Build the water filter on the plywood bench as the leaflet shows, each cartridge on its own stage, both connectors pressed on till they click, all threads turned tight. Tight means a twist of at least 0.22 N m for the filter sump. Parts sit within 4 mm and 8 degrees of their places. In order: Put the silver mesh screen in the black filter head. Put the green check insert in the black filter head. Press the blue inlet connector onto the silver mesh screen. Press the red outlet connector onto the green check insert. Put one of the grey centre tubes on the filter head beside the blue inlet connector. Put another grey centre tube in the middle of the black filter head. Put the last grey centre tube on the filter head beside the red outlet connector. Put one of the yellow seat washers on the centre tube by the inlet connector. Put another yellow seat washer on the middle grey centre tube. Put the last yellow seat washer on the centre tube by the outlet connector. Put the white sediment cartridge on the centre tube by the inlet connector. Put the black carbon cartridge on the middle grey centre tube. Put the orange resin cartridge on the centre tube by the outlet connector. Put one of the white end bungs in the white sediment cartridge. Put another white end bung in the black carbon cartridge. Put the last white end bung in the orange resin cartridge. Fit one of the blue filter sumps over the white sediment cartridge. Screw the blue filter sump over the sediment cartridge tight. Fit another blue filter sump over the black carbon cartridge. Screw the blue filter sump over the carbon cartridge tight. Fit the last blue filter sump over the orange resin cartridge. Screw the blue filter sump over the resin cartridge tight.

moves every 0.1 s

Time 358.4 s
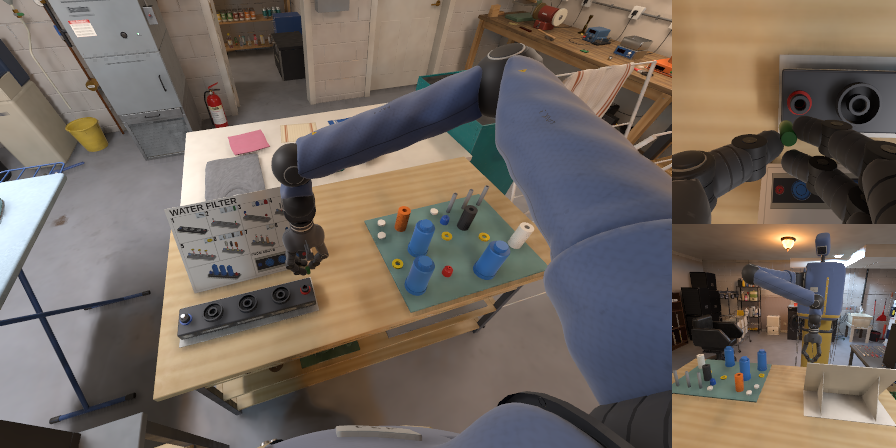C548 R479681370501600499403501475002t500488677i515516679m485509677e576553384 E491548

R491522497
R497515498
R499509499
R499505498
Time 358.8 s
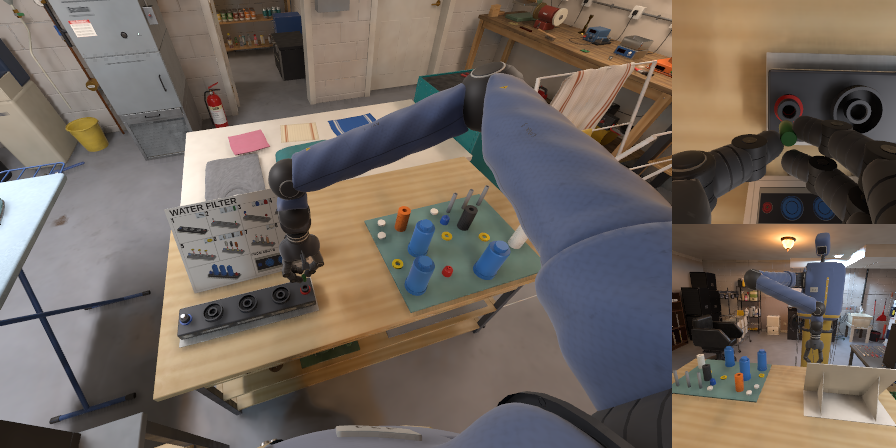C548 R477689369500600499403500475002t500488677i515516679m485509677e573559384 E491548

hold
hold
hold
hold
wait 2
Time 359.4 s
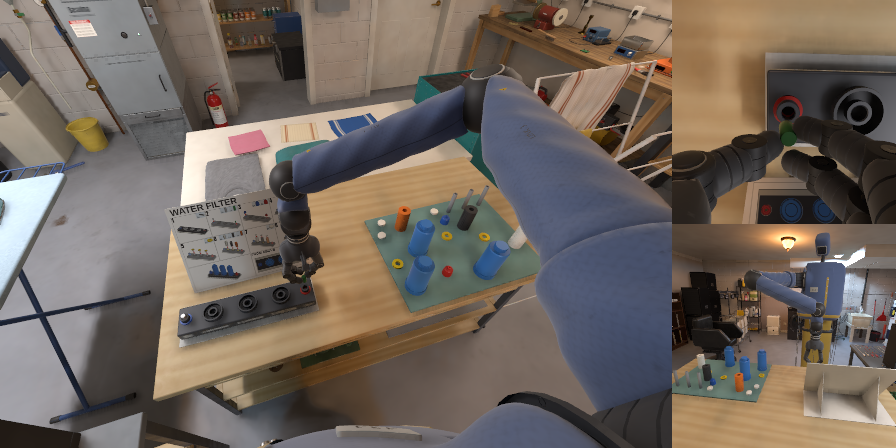C548 R477689369500600500403500475002t500488677i515516679m485509677e573559384 E491548

R500499499
hold
hold
hold
R499506497500500501500
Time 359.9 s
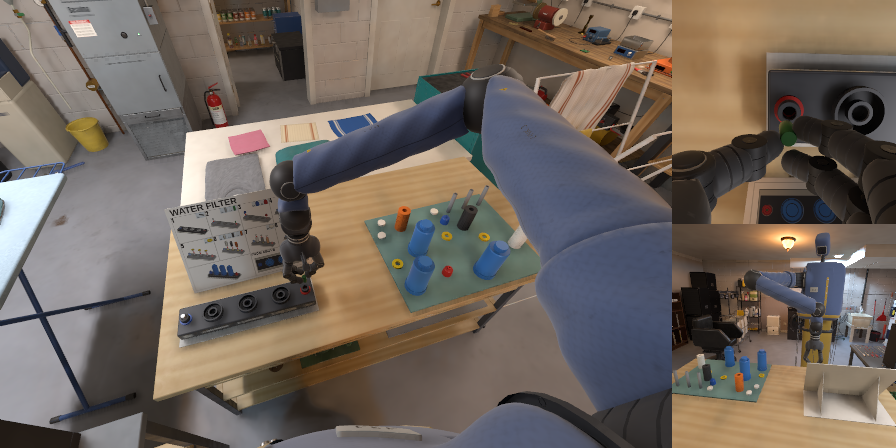C548 R477689369500600500403500475002t500488677i515516679m485509677e574560384 E491548

R499512496499500503500e507510498
R499513496
R499511497500500502500
R499509498
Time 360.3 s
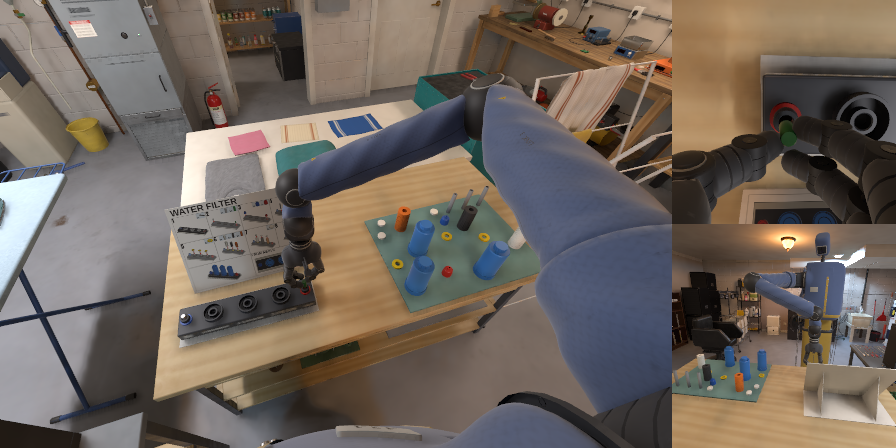C548 R476695368497600499403496475002t500488677i515516679m485509677e576564383 E491548

R500506499
R500506499
R499507499
R499506499
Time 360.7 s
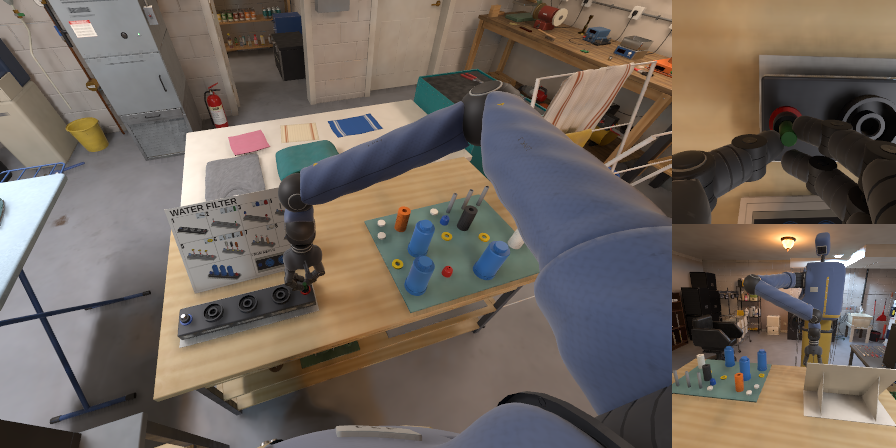C548 R477699368496600499403496475002t500488677i515516679m485509677e576567383 E491548

R499505499
R499503498
hold
hold
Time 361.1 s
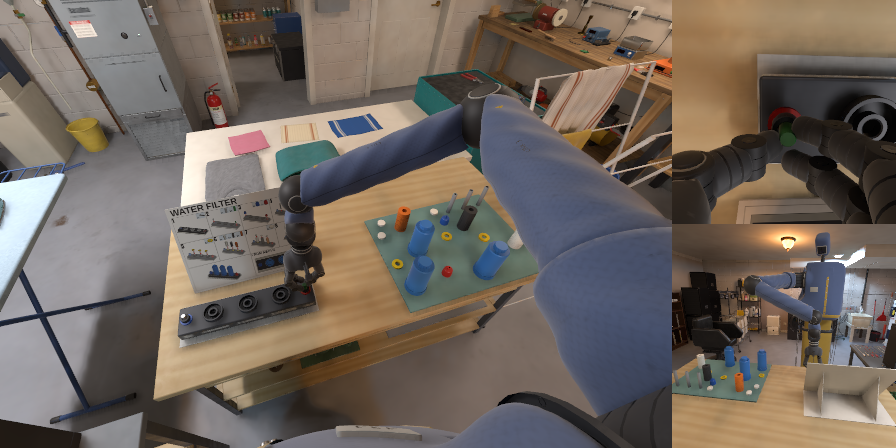C548 R476700368496600499403496475002t500488677i515516678m485509677e576568383 E491548

Rt500501500i500497500
Rt500501500i500500501
Rt500499500i500502500m500502500
Rt500497499i500503500m500503500
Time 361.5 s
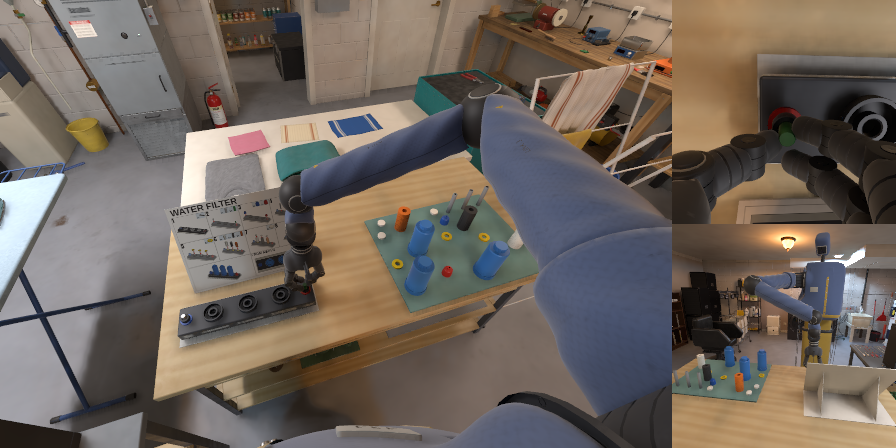C548 R476700368496600498403496475004t500487677i515516678m485509677e576568383 E491548

Rt500496499i500505500m500505500
Rt500491500i500510501m500510501
Rt500492500i500512502m500509501
Ri500509501m500507500
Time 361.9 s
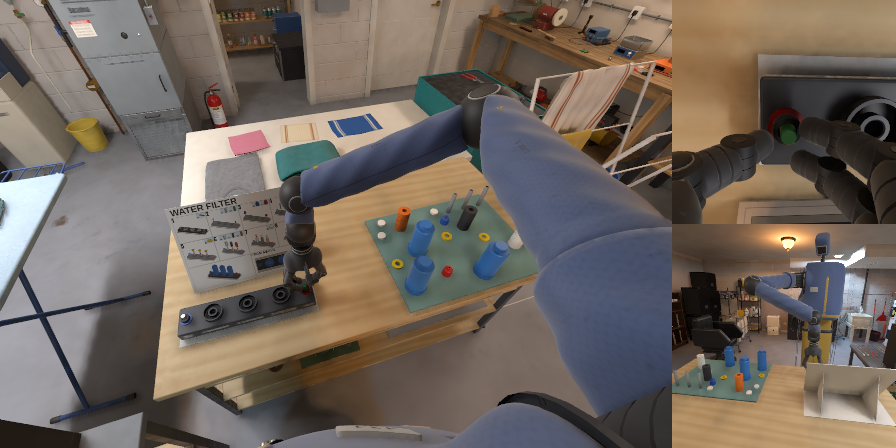C548 R477701368496600499403496475020t500478677i515524678m485518678e576568383 E491548

Rt500498500i500500501
Ri500495500m500502500
hold
hold
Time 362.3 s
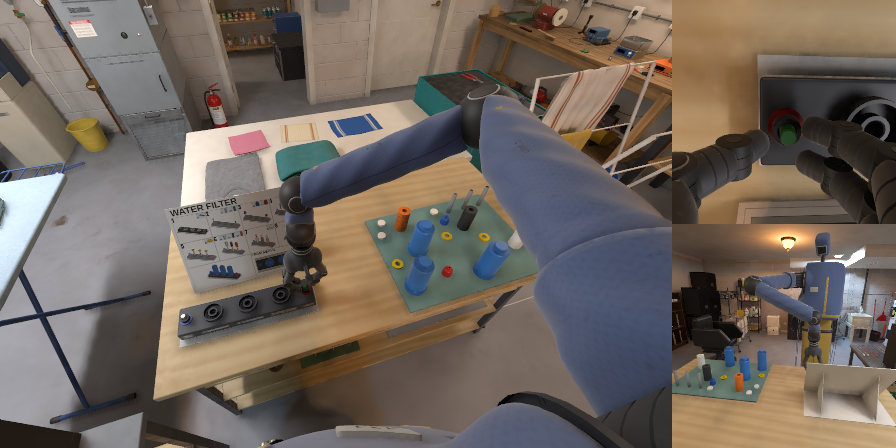C548 R477701368496600499403496475023t500476677i515523678m485521678e576568383 E491548

hold
R500492499t500492500i500508500m500509500
R500483500t500490500i500511500m500511500
R503474501e507481501
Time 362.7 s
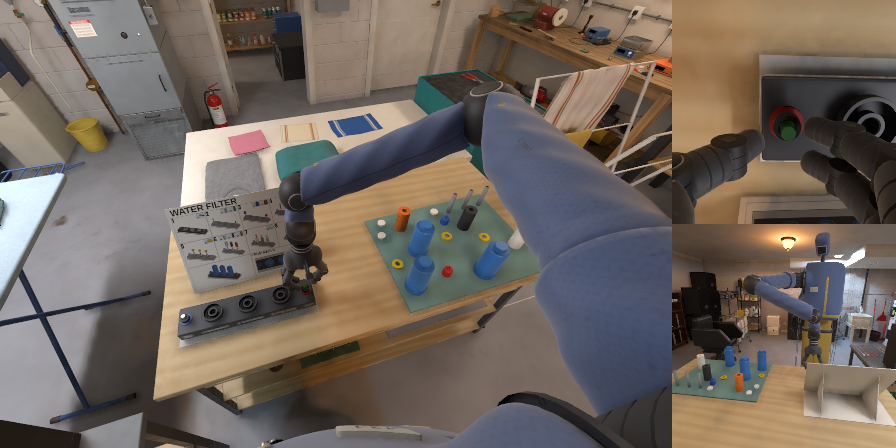C548 R477697368496600499403496475035t500470677i515527678m485528678e576566383 E491548

R508467504m500505500
R518463510500499499500
R528465516
R536472520500499500500
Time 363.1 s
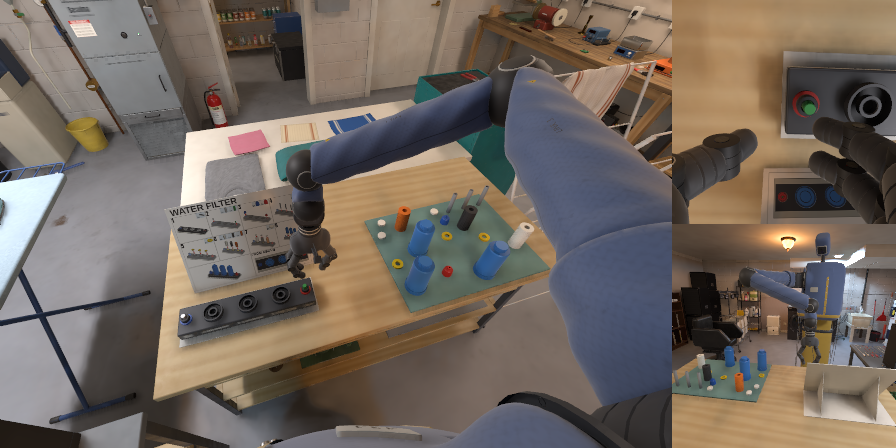C548 R485682373496600499403496474044t500467677i515532678m485532678e586554382 E491548

R541479524500498499500e542481490
R544485525500498499500e541483488
R544489526500498499500e542489486
R545492526e541491485
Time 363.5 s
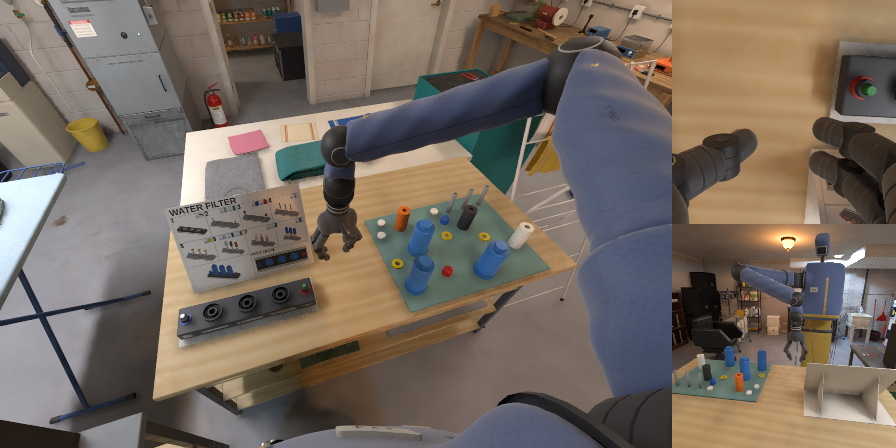C548 R503674384496600499404496471044t500466677i515533678m485532678e605546377 E491548

R546494526500499499500
R545494526500498499500
R546497525500498499500
R545494526501499499500e530494484
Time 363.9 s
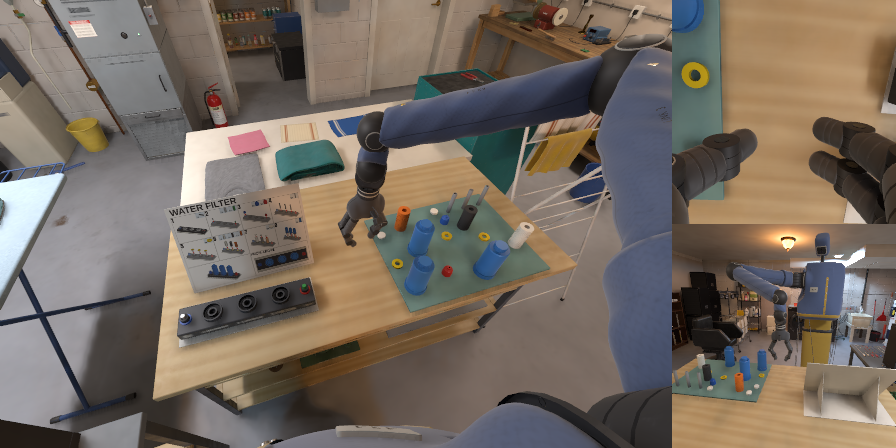C548 R524673396497600499405497469044t500466677i515533678m485532678e621544370 E491548

R545494526501499499500e526492485
R545494526501498499500
R545494526500498499500
R545495525500498499500
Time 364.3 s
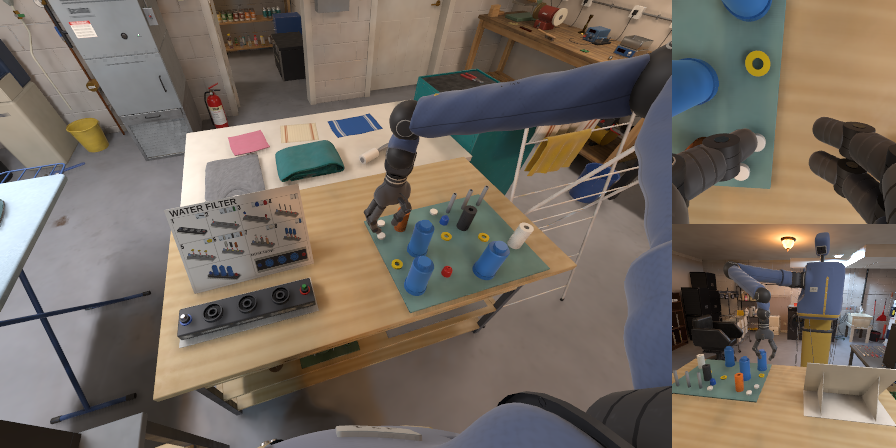C548 R544672408498600499406497466044t500466677i515533678m485532678e633542363 E491548

R545494526e520496486
R546494526501499499500e516496488
R545494525501498499500e516498488
R545495525e513498490
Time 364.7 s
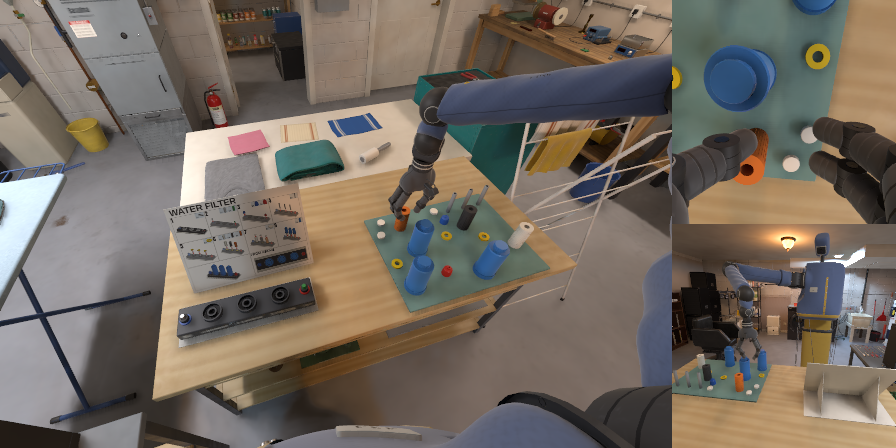C548 R562670419498600499407498464044t500466677i515533678m485532678e641540357 E491548

R545496525501499499500
R545497526501498498500
R544501525
R545505526501499499500e503504498
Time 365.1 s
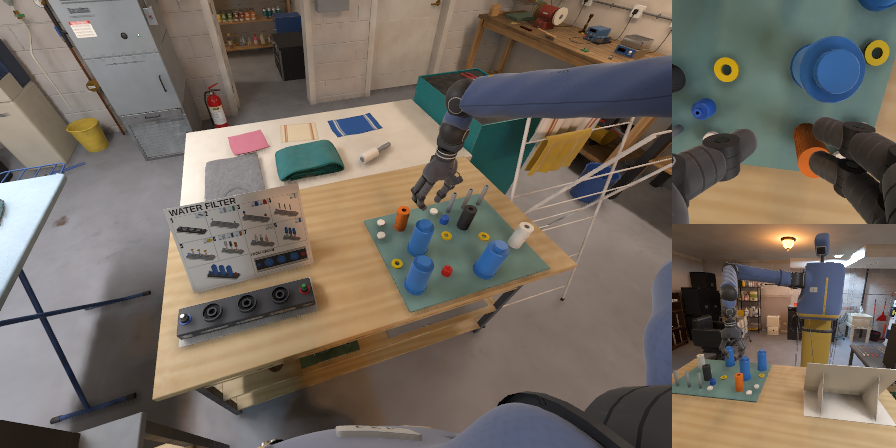C548 R585670433499600499408499462044t500466677i515533678m485532678e645540353 E491548

R545509525501498499500e498505502
R542514524
R537521522501499499500
R533531518501499499500
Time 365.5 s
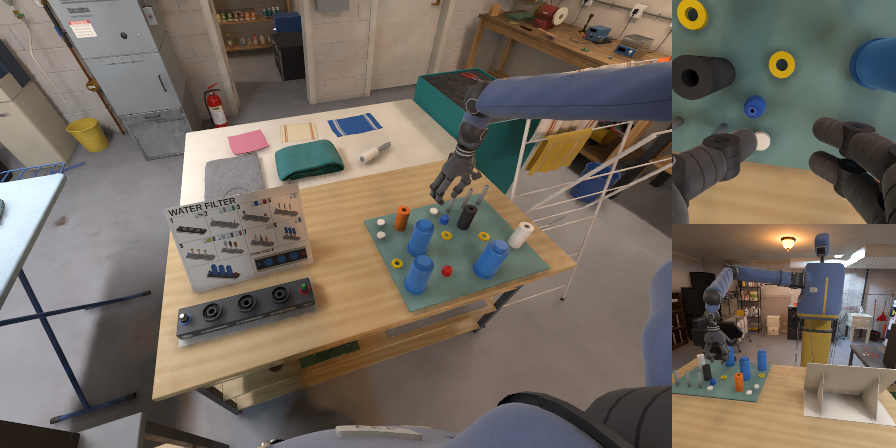C548 R602675443499600499408499460044t500466677i515533678m485532678e645543354 E491548

R525537514501499499500
R516536508
R506529503e489518508
R501518500
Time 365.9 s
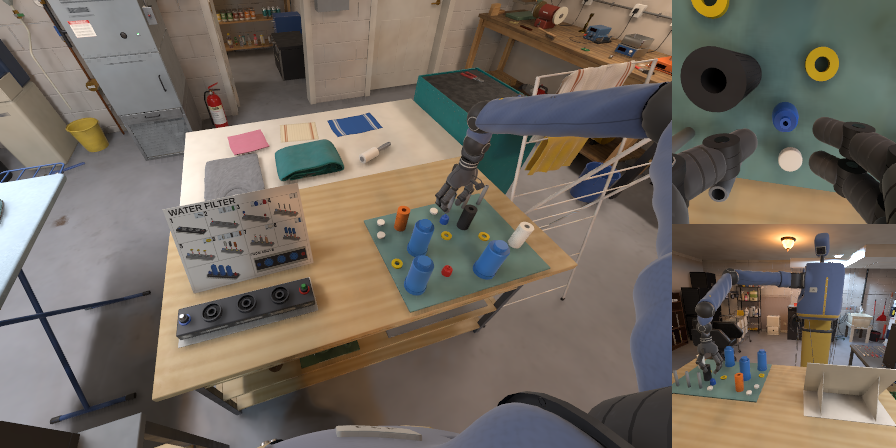C548 R612693449500600499409499459044t500466677i515533678m485532678e640552357 E491548

R498508499
R499505498
R499505498
hold
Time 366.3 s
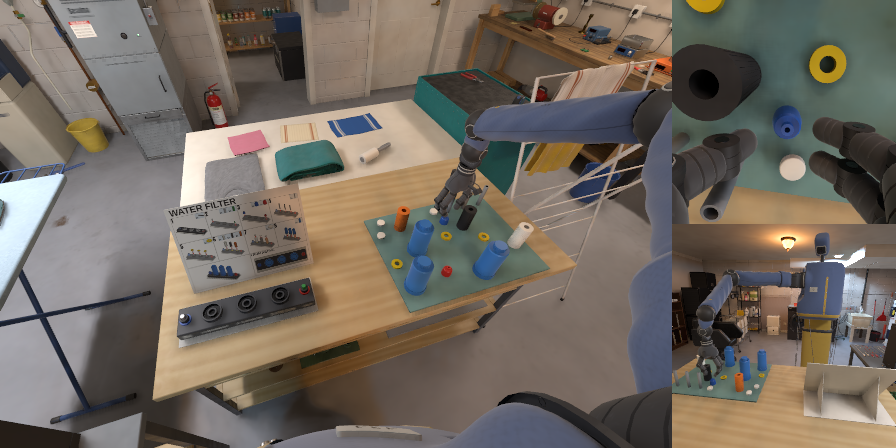C548 R612697449500600500409500459044t500466677i515533678m485532678e640554358 E491548

hold
hold
hold
hold
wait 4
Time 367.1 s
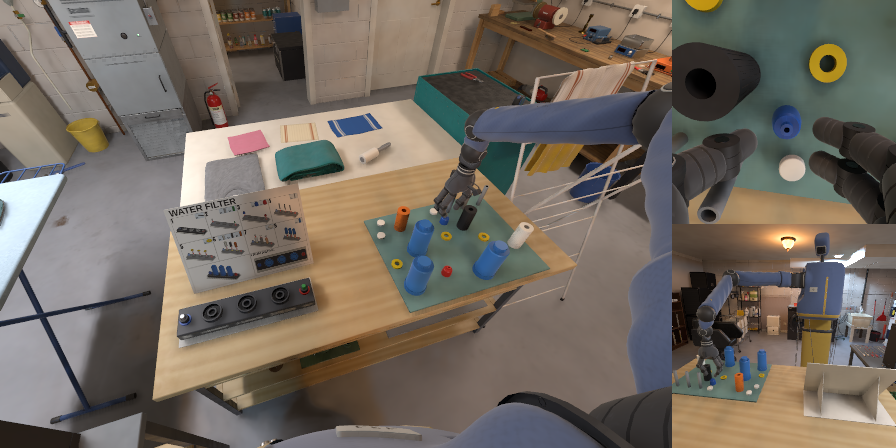C548 R612697449500600500409500459044t500466677i515533678m485532678e640554358 E491548

R499503498
R498510498
R498518498
R499522499
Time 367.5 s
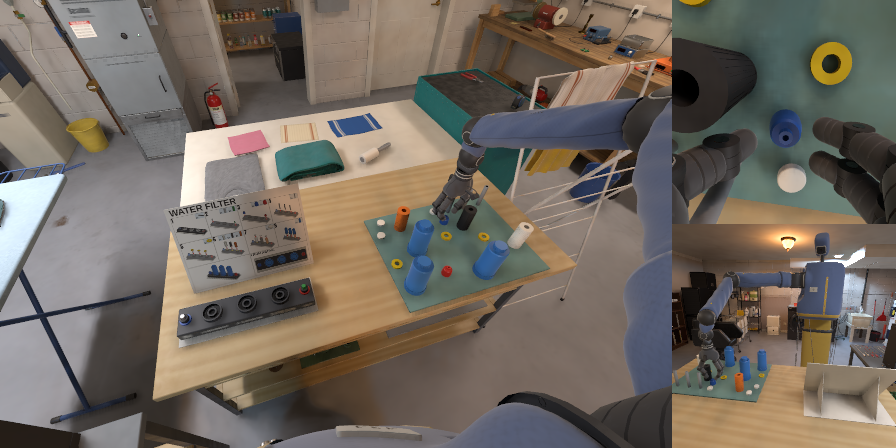C548 R612702449500600500409500459044t500466677i515533678m485532678e639557359 E491548

R499521498
R499515499
R499510498
R499505498
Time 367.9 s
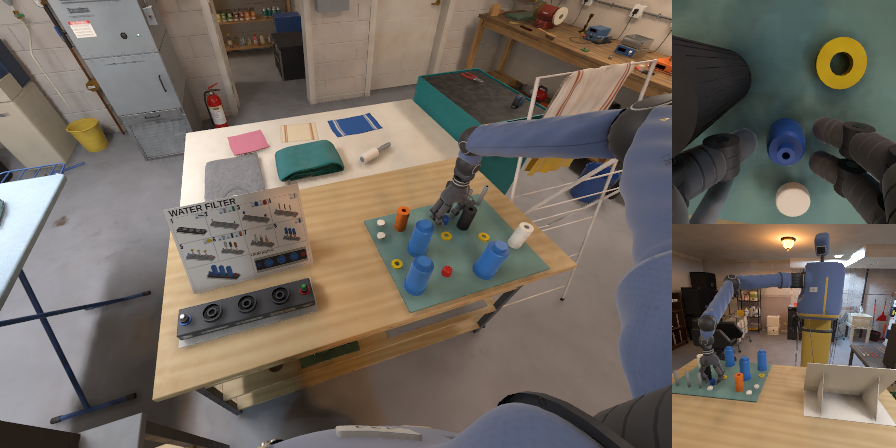C548 R612711449500600499409500459044t500466677i515533678m485532678e636562360 E491548

R499502498
hold
hold
Rt500505500i500495500m500496500
R500498499t500506500i500494500m500495500
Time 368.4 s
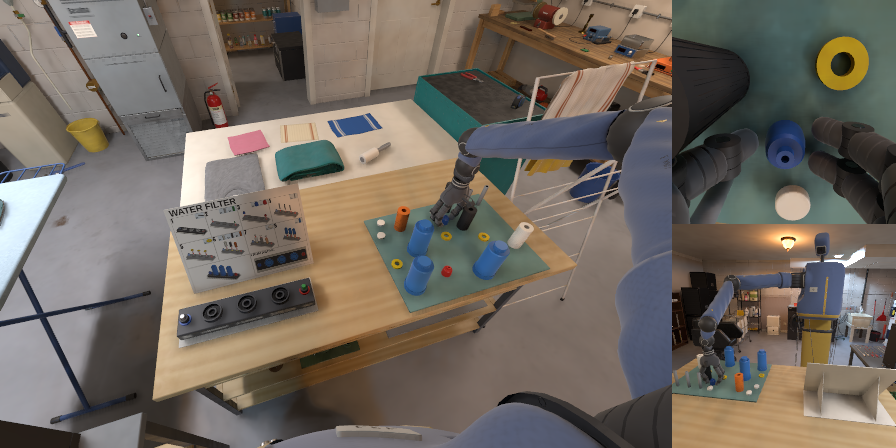C548 R612711449500600500409500459040t500469677i515530678m485531678e636563360 E491548

Rt500506500m500495500
Rt500506500i500494500m500495500
Rt500506500i500494500m500495500
Rt500506500i500494500m500495500
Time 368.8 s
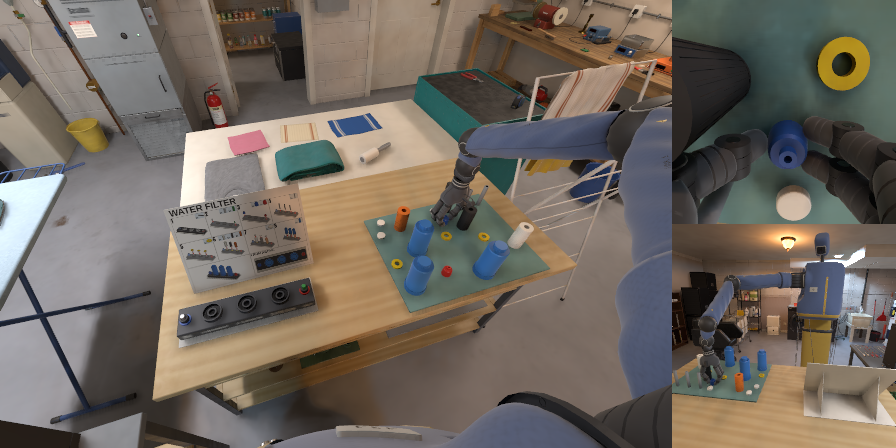C548 R612711449500600500409500459027t500476677i515524679m485525678e636563360 E491548

Rt500501500i500498500m500495500
Rt500506498i500495498m500497499
Rt500516493i500488495m500489496
Rt500526488i500481492m500483493
Rt500527487i500479492m500480492
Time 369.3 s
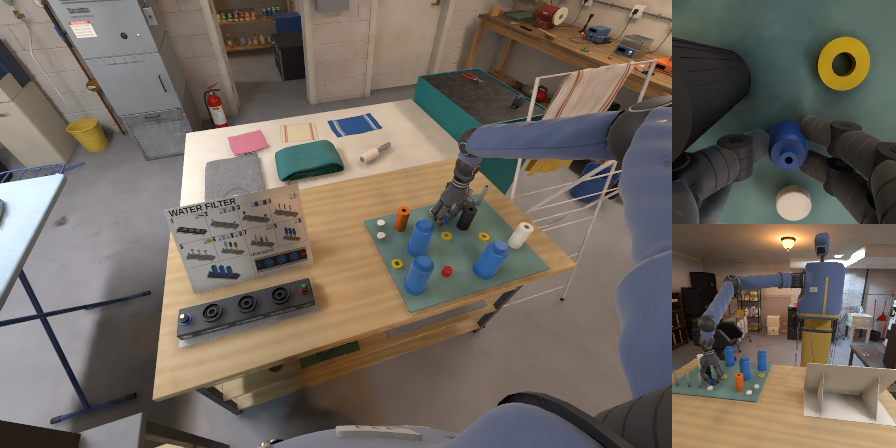C548 R612711449500600500409500459022t500478676i515522678m485523678e636563360 E491548

Rt500526488
Rt500525489
hold
hold
R499491499
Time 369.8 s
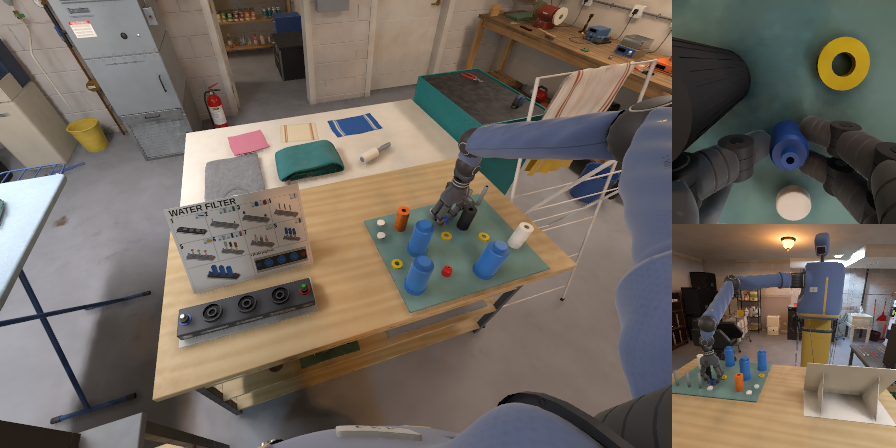C548 R612711449500600500409500459021t500479676i515522678m485523678e636563360 E491548

R498482498
R497471497e503486498
R495463496500499500500e504481499
R487455493e505477496
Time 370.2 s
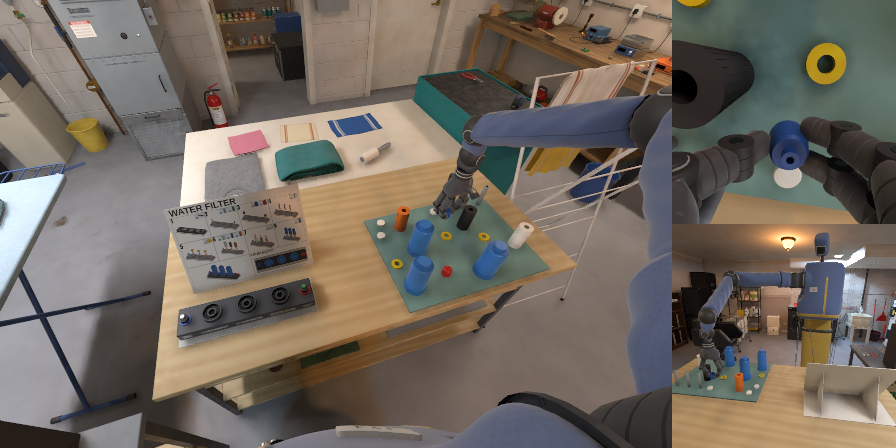C548 R610698448500600501409500458021t500479676i515522678m485523678e640555358 E491548

R477451489
R468454485499499500500
R461461481499498500500
R454468478499498500500e495486503
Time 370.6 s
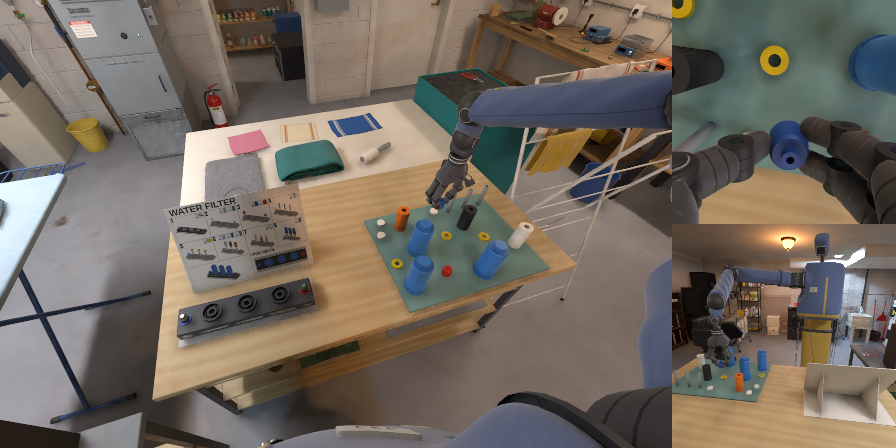C548 R596679441500600501410500456021t500479676i515522678m485523678e644545355 E491548

R451475476499498500500e491487506
R447482475499497500500
R446487475499497500500
R446491474499498500500
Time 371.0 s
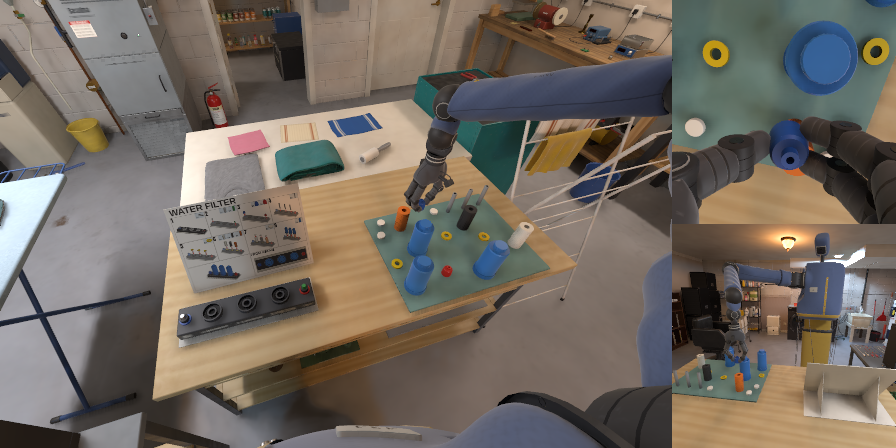C548 R573672430501600501412501453021t500479676i515522678m485523678e641540357 E491548

R446494474499498500500e482499513
R445497474499497501500e478498515
R446498474
R446499474500498500500
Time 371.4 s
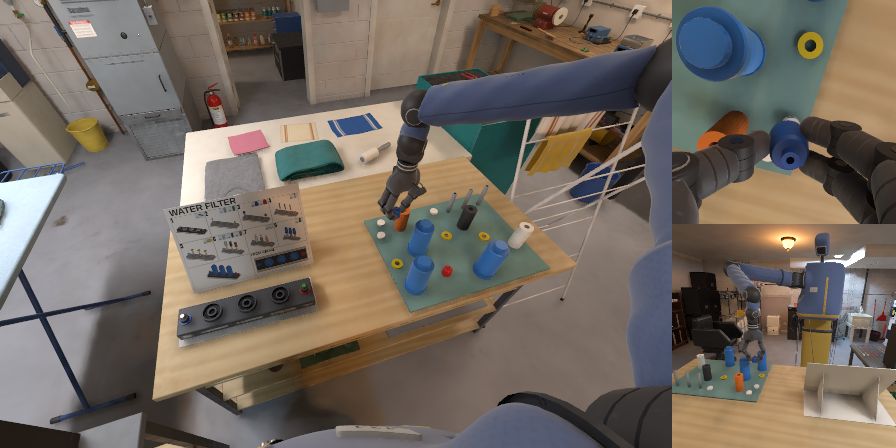C548 R550671419500600500413501451021t500479676i515522678m485523678e632539363 E491548

R446500474500497500500
R446500474499497501500e470503517
R447500474499498501500e467502517
R446500474500498500500e466505517
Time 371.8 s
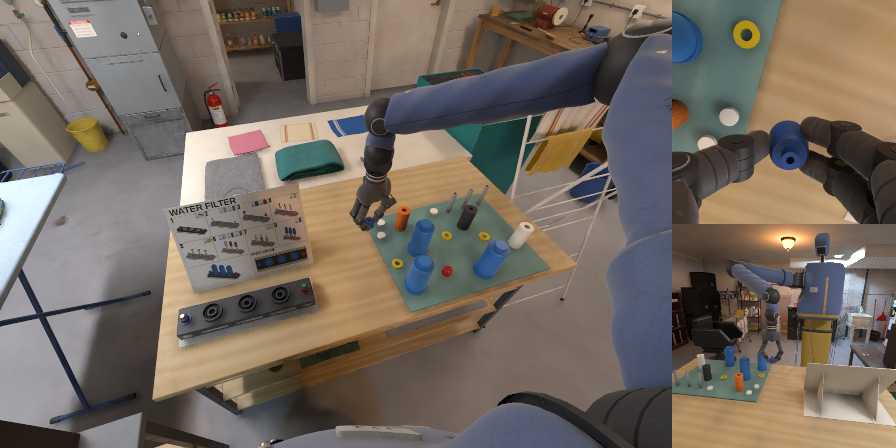C548 R526672408500600500415500447021t500479676i515522678m485523678e619540370 E491548

R446501474500497500500e463507517
R446500474e462506516
R446500474500498501500e463506514
R447500474500497501500e461507513
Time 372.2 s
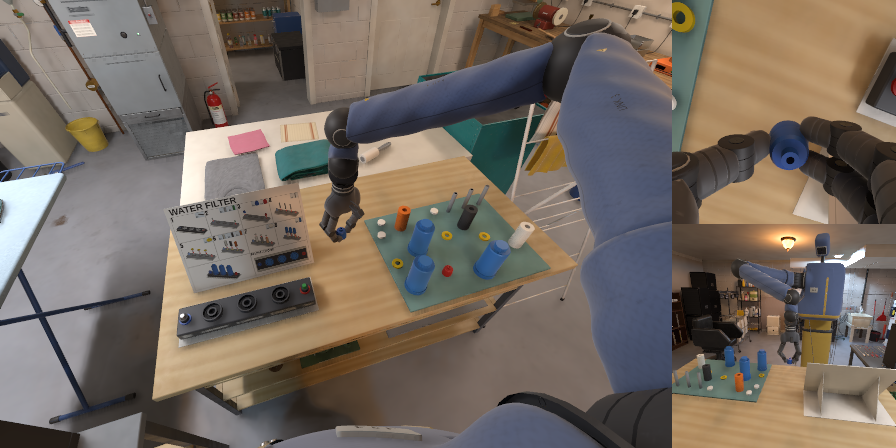C548 R503672397500600500417500444021t500479676i515522678m485523678e602541378 E491548

R446500473e457508513
R446499475500498501500e455506511
R446501474499497500500e452507511
R447501474499497500500e453507509
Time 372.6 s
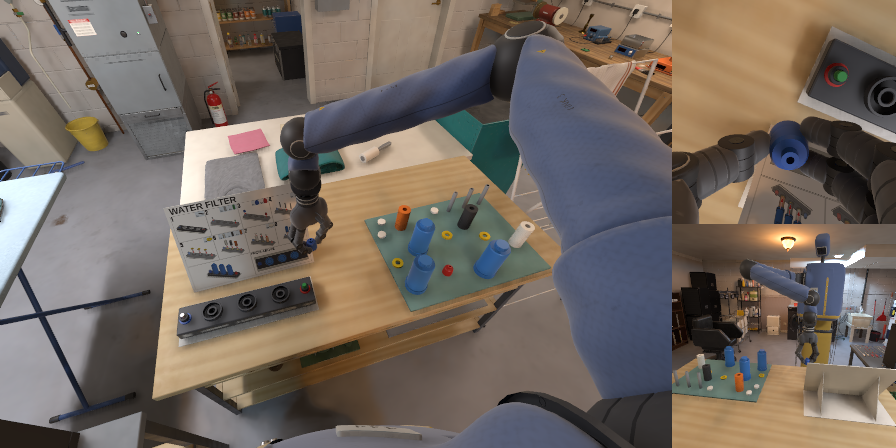C548 R480674386500600499419500441021t500479676i515522678m485523678e581545383 E491548

R445500474500498501500
R446503472500498501500
R447500474501498500500
R446499474501497500500e447505500
